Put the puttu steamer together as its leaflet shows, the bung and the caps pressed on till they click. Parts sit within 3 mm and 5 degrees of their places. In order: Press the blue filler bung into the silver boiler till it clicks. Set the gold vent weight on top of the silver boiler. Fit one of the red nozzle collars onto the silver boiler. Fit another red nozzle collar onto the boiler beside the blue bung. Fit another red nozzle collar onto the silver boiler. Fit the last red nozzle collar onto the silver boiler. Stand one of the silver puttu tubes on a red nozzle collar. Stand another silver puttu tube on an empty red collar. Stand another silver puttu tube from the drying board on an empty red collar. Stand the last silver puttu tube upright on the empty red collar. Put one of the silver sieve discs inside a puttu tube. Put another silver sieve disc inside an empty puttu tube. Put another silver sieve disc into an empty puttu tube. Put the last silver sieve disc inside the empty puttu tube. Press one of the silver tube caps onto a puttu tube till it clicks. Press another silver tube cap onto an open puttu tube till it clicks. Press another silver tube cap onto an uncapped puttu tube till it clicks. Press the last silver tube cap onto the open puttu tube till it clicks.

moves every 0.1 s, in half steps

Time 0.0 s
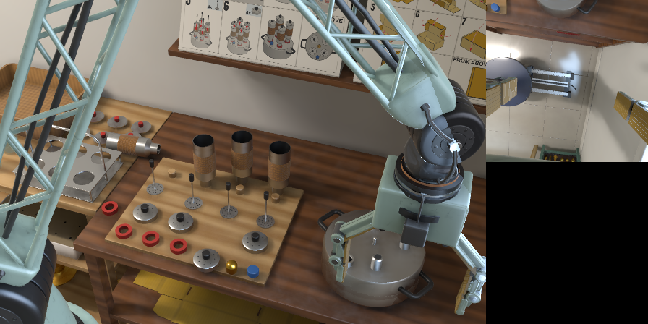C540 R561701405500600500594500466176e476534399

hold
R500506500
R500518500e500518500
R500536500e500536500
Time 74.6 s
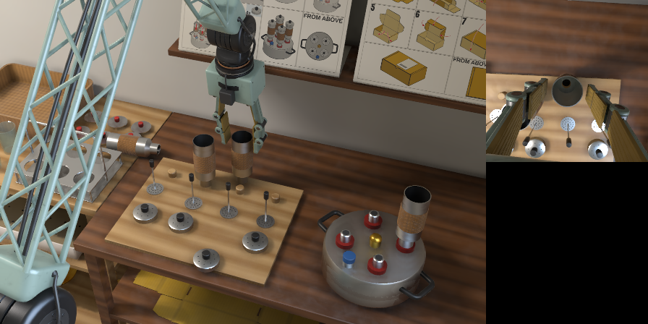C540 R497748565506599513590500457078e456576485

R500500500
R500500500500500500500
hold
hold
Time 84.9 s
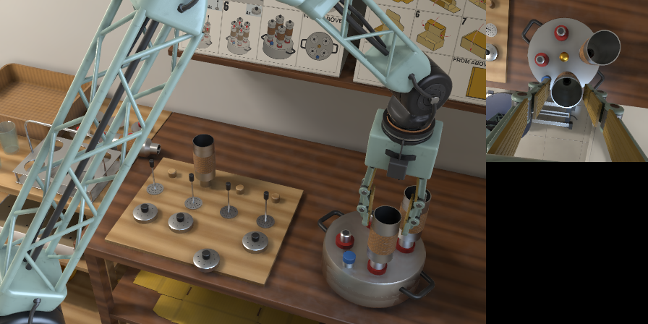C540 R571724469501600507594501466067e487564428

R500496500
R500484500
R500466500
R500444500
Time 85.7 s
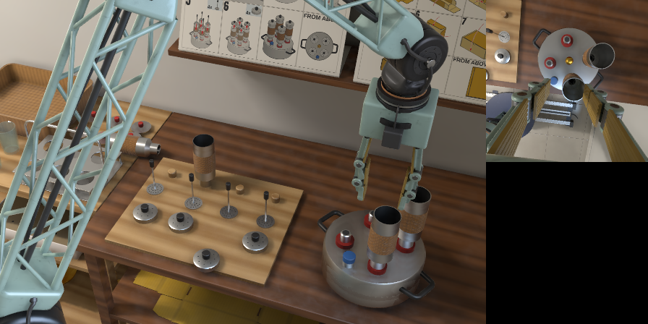C540 R566709474502600507594500466067e478558426

R426502572497500501511
R417512579
R418514577499500502500
R418516577
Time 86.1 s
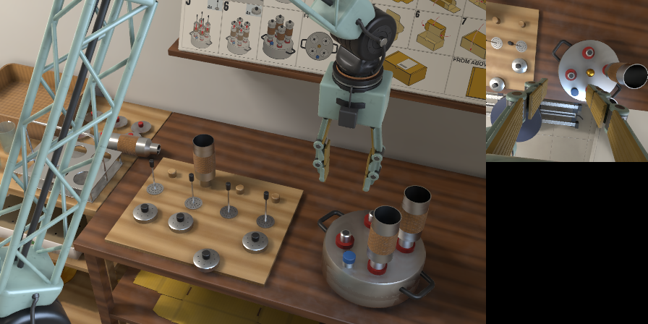C540 R549711490503600504594499465078e469556433

R420518578
R419518576500500504500
R420518578
R420520578
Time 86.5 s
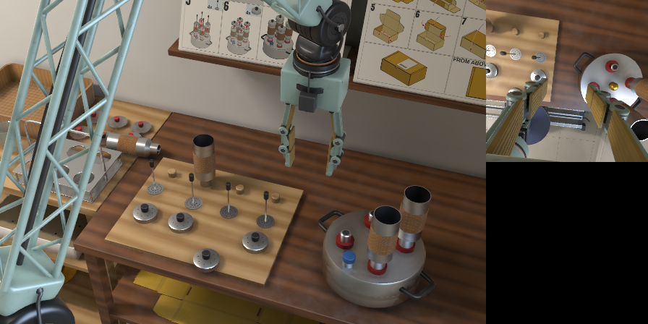C540 R532715506502600502594499465078e463556441

R418520577
R418520577502500504500
R418520577
R418518577
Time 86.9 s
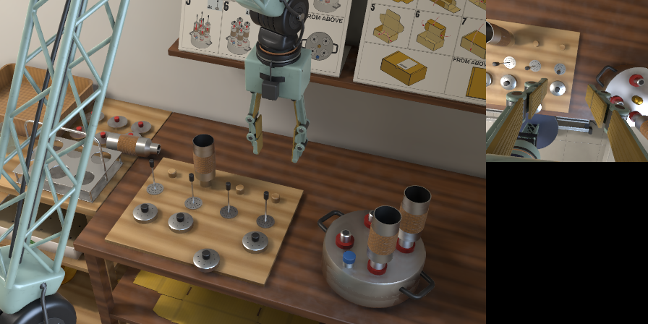C540 R515719522502600502594499465078e457557450

R418520577501500503500
R420518578
R420520578501498505500
R419520576501498505500
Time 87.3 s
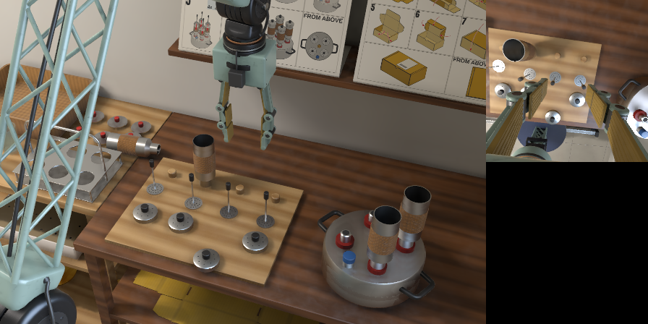C540 R498723538501600501594499466078e451560460

R420520578
R420520578501500503500
R421524577
R423532573
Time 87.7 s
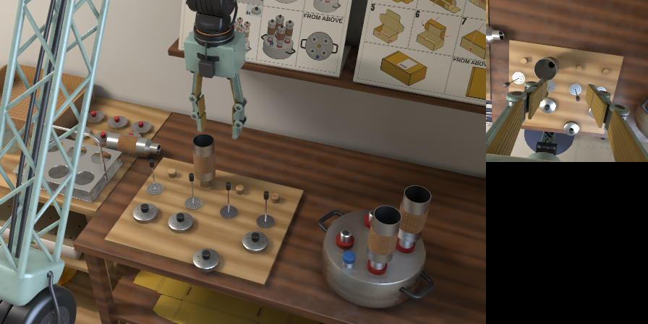C540 R481727554501600499594498465078e445564472

R430536566502500504500
R452538546
R476532525
R493520508
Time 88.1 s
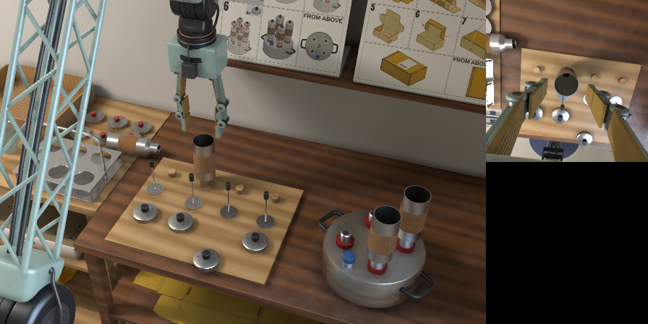C540 R472734562501600499594499465078e442569481

hold
hold
hold
hold
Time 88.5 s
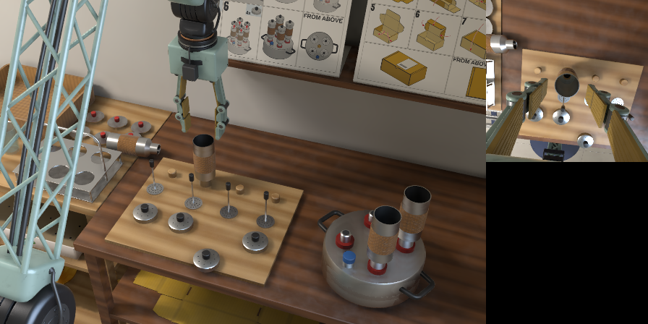C540 R472735562500600500594500466078e442569481

R500516500
R500532500
R500550500
R500552500
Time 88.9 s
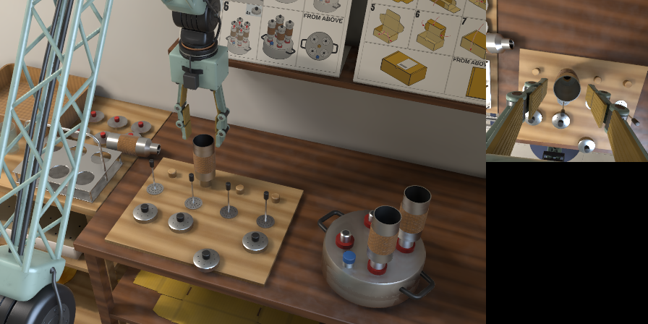C540 R472742562500600500594500466078e443572485

R500544500
R500532500
hold
R500504500
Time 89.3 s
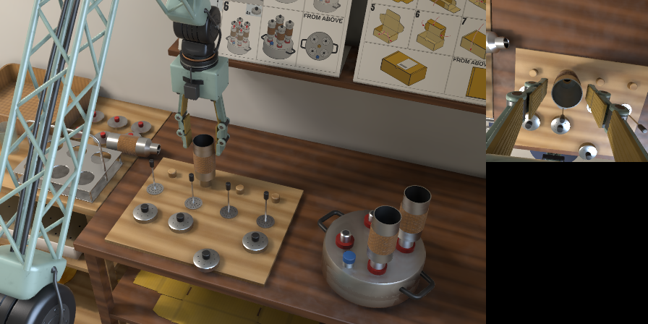C540 R472748562500600500594500466078e445575489

hold
R500500500500500500464
hold
hold
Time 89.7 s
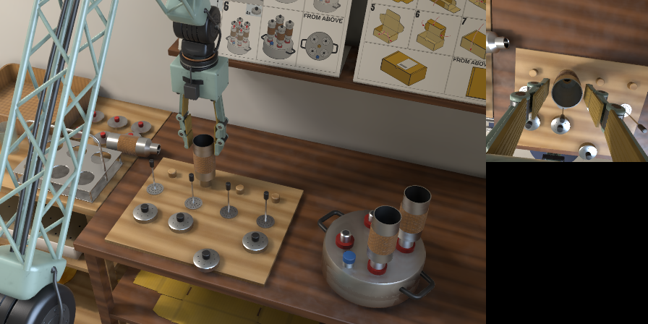C540 R472747562500600500594500466064e445575488

hold
hold
hold
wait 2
R500484500
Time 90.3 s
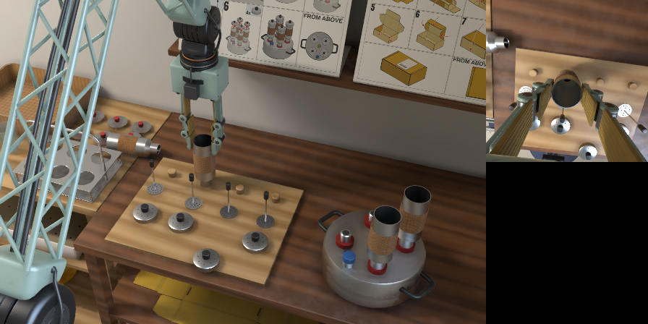C540 R472747562500600500594500466055e445575488

R500466500
R504448498
R514440492
R539442476
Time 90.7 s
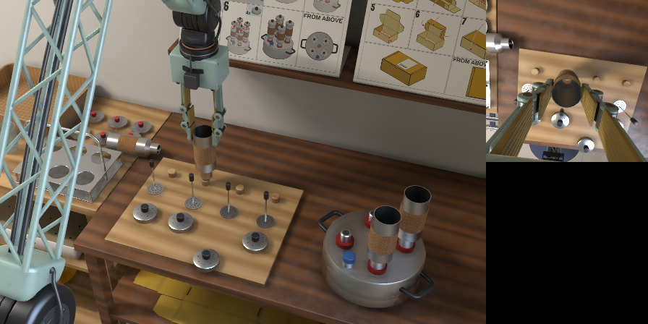C540 R474738562500600500594500466055e443571483

R567450460
R587464449
R594470446
R598474443
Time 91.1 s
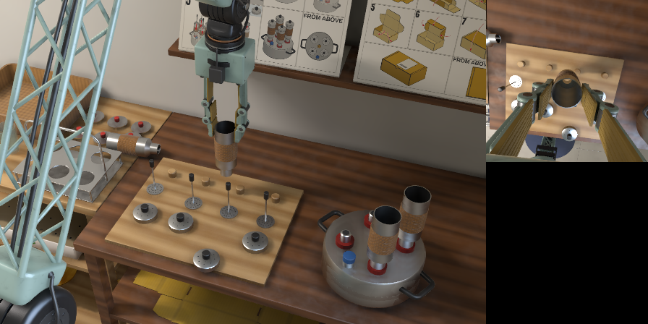C540 R487730553498600501594502466055e451567473

R598478443
R598478443
R597476445
R597476445
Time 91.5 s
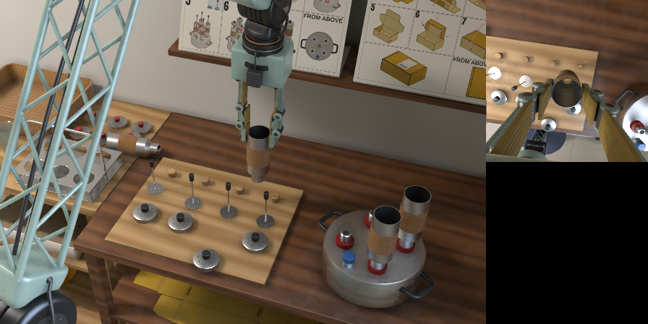C540 R510725540498600501594502466055e459565465

R598478443
R598478443
R598478443
R597478445
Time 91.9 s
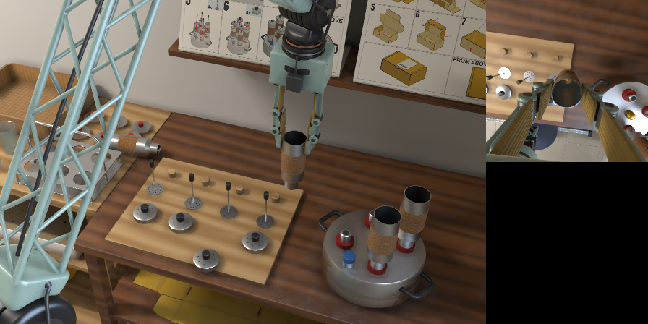C540 R531720528498600501594502466055e468565458

R597478445
R598478443
R598478443
R597480445
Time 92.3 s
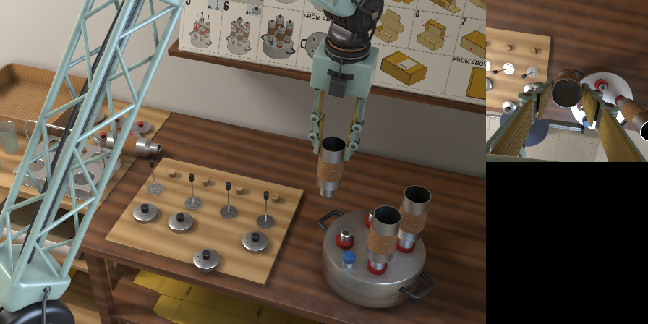C540 R551716517498600501594502466055e477567452

R597482445
R593490448
R584500451
R559514467
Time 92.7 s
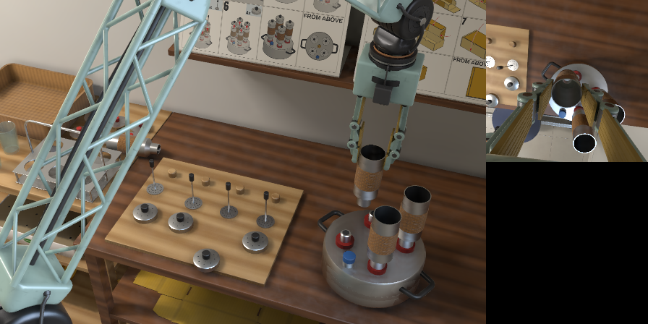C540 R568713507498600501594502466055e487570447

R531522483
R509516496
hold
hold
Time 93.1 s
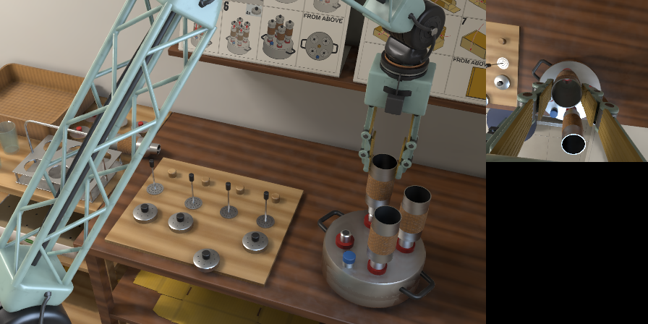C540 R575716503500600500594500466055e490572447

hold
hold
R500508500501500503500
R500518500
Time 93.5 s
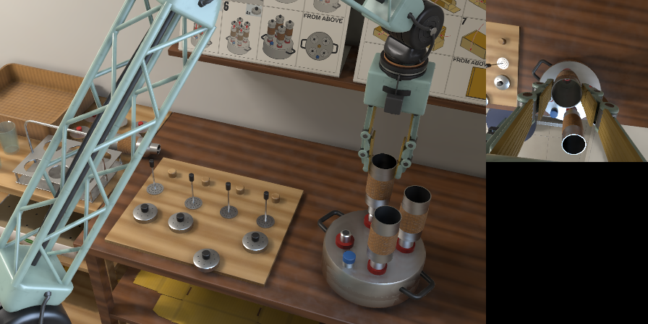C540 R574717503499600500594501466055e490572447

R502526501
R500526500
R498524499
R498520499
